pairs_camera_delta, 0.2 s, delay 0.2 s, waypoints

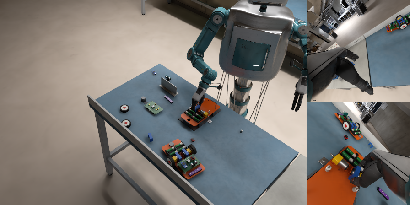R 270 28 1886, 0 73 68, -74 46 -49, 24, tips 15 20 124, 14 72 125, 6 45 63. L 722 -8 1538, 0 72 69, 38 -64 67, 96, tips 15 12 123, 21 -106 124, 4 -106 125. Base. Camera 1389, 0 -72 -69

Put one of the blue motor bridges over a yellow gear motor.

R: position x=-1 y=+0 z=+2 rotation rx=+0.4 ry=-0.2 rz=-0.3 grip=-13 thumb thumb_x=+0 thumb_y=+0 thumb_z=+0 index index_x=+0 index_y=+0 index_z=+0 middle middle_x=+0 middle_y=-1 middle_z=+0 | L: position x=-1 y=+0 z=-1 rotation rx=+0.0 ry=+0.0 rz=-0.1 | base forward=+0 left=+0 turn_left=+0.0
